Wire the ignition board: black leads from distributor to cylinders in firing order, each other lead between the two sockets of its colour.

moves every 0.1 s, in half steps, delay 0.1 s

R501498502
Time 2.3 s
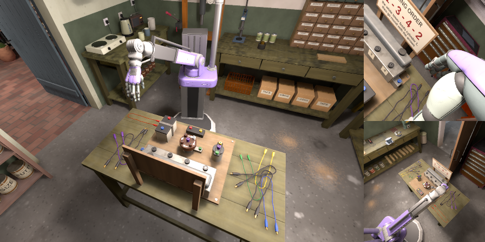C546 R442637435500600500489500401093t515490622i521603619m504605623r487605619l472601598e453599481

Rm500499500
Ri498500500m500485501r500493502l500498501
Ri496500500m500461494r500464501l501481507
Ri495500500m501443477r501442485l504457503
Rm502450466r503440464l509440482
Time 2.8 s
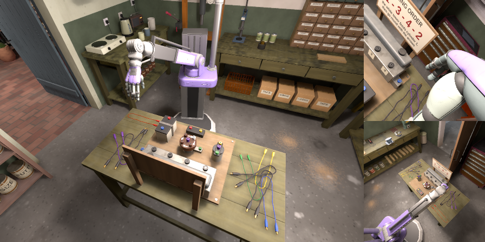C546 R442637435500600500489500401085t515490622i518603619m504576621r487582623l472589604e453599481

Rm502472471r504463462l509453467
Rr503485473
Rm501497494l502495488
Rr500499495l502499498
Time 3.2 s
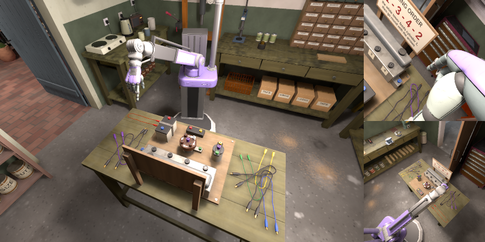C546 R442637435500600500489500401065t515490622i516603619m506537588r491532582l481534575e453599481

R499494503l501499498
R499482503e498484501
R501468502r500500498e500470500
R501456502l501500498e500458500
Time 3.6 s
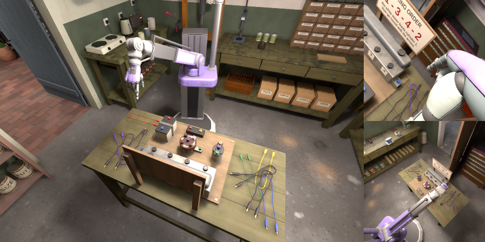C546 R442634435500600500489500401065t515490622i516603619m507536587r491531579l481532572e453597482

R501448502e500450500
R501446502e500448500
R501450502e500452500
R501458502e500458500
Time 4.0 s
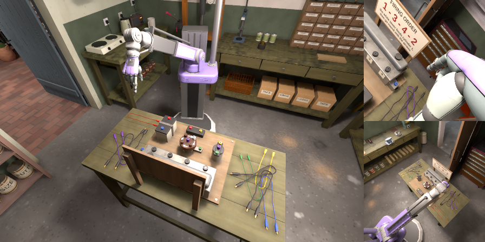C546 R442624435500600500489500401065t515490622i516603619m507536587r491532578l481532571e453587481

R500456500e500456500
R498454501e497456499
R499452503e500454500
R501462504e501464502
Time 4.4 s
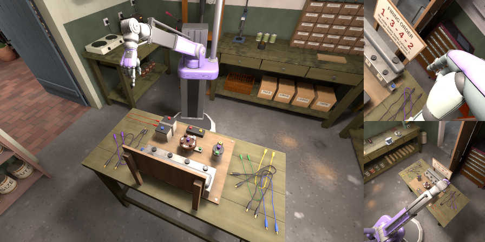C546 R442614435500600500489500401065t515490622i516603619m507536587r491532578l481532571e453577481

R501472502e502472499
hold
hold
R501498502
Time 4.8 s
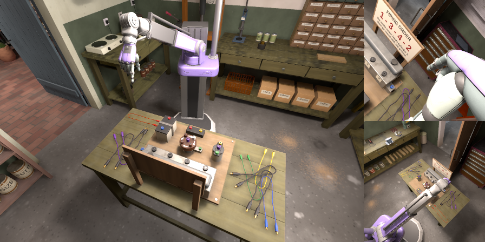C546 R442610435500600500489500401065t515490622i516603619m507536587r491532578l481532571e453571481

hold
hold
B501500500
B508497500
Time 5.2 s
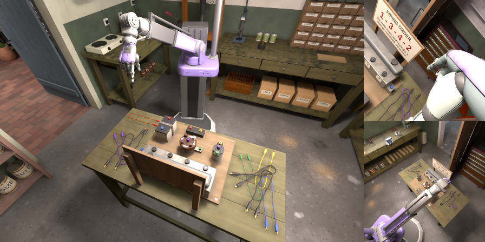C546 R442609435500600500489500401065t515490622i516603619m507536587r491532578l481532571e453571481

B522492500
B535488500
B542486500
B542486500
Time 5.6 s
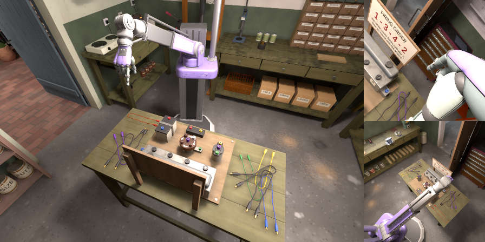C546 R437609424500600500489500401065t515490622i516603619m507536587r491532578l481532571e449571473

B537487500
B524492500
B510497500
hold
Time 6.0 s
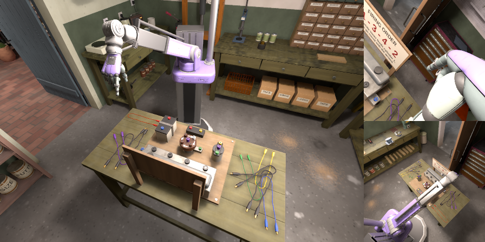C546 R430610411500600501489501401065t515490622i516603619m507536587r491532578l481532571e442571458

hold
hold
hold
hold
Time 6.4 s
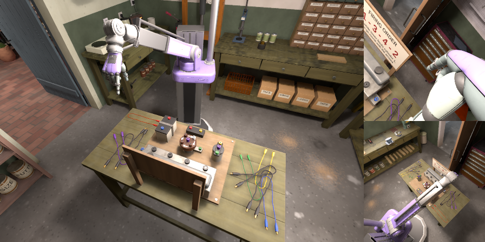C546 R431609412500600500489500401065t515490622i516603619m507536587r491532578l481532571e442571458

hold
hold
R499502503498508501500t500504500i499497501
R496506501496516499500t500508500i499494502
R496512501491524499500t500510500i500491503
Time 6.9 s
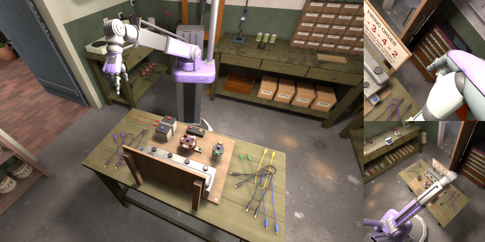C546 R431610411500600500487500401064t515491622i516603619m507536587r491532578l481532571e443571458

R493520498489532498500t500510499i500490502
R488538496490536497500t500510496i500490497
R484554491492536496500t500511489i500490491
R479568488492536496500t500510487i500490486
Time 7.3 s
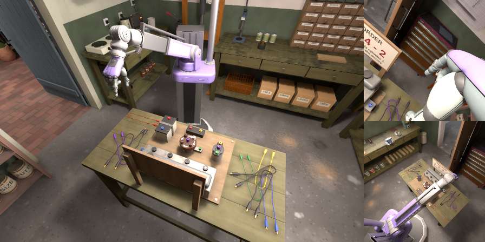C546 R429615410501600493465494407044t515504621i515590621m507536587r491532578l481532571e446578460

R476576485492538496500t501509489i501490487
R473586484494538494500t501509493i501490492
R473594482494536494500t502510495i502490497
R472598480492536496500t501510497i501494499
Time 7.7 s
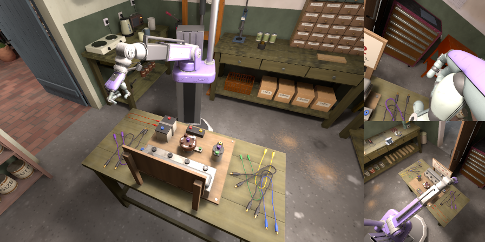C546 R424632407503599488440492420024t516517607i516577606m507536587r491532578l481532571e448593458

R472598480492538496500t501504499i501495500
R471598483492538496500t500504500i500497500
R471598483493536498500t500499500
R471600483493536498500t500505498i501493497m500499497r500499497l501500498
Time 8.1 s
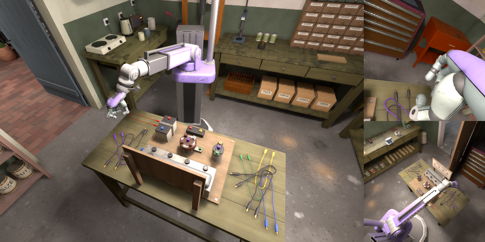C546 R418653402502598481420491440012t517525604i518569605m507536587r491532578l481532571e448612452

R473600484493538498500t500500499i500499500m499500500r500499500l501500500
R473600484493538498500t500501499i500498499
R473596484491536499500t500499501i499503501m500501501r500500501
R473594484492536494500t500500501i500502501
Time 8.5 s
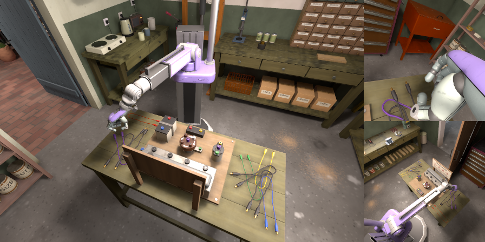C546 R411676398498597476407490465009t517527603i518566604m506536586r491531578l482532570e448632445

R474592481491536493500
R475588483491536493500
R477586483491538493500
R478582484491536493500
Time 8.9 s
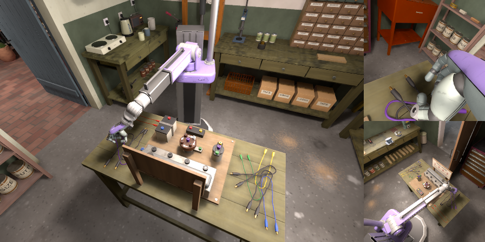C546 R405696394496595471401493492010t517527604i518568605m506537586r491531578l482532570e446650437

R478582484492536494500
R480584484492536494500
R481584483492532496500
R488574489495522498500
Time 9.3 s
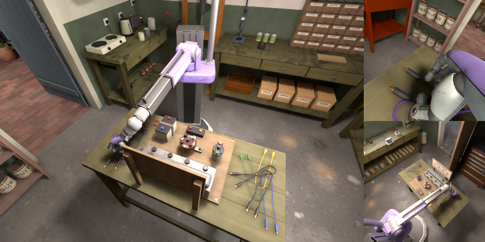C546 R400717389491593466403499523010t517527604i518568605m506537586r491531578l482532570e443670424

R494554496
R498528501
hold
hold
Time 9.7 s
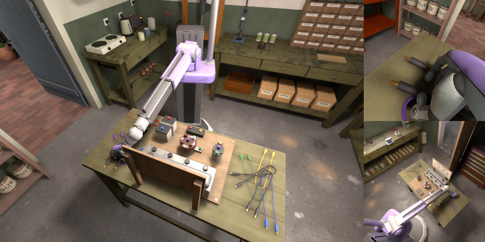C546 R398728388489593465404500529010t517527604i518568605m506537586r491531578l482532570e442677422

hold
R501498502
hold
hold
R501496504
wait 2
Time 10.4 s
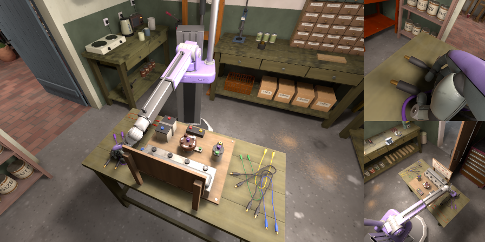C546 R399728388489593465404500529010t517527604i518568605m506537586r491531578l482532570e442677423

hold
R495500485504502499500t500504500i500496500
R489504470506504498500t500505500i500495499
R490514472506504498500i500495499
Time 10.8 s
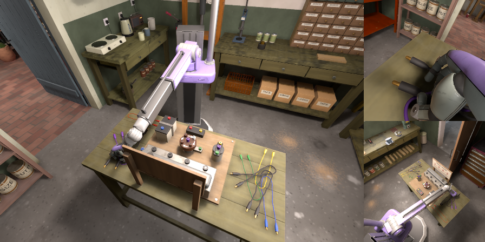C546 R398728386490594467405500530007t517529604i518566605m506537586r491531578l482532570e442676421

R493520481506502498500i501495499
R491514493t500498500i501495499
R486504503i500499500
R484498508t501504498i501496498m500499499r500500498l501500499
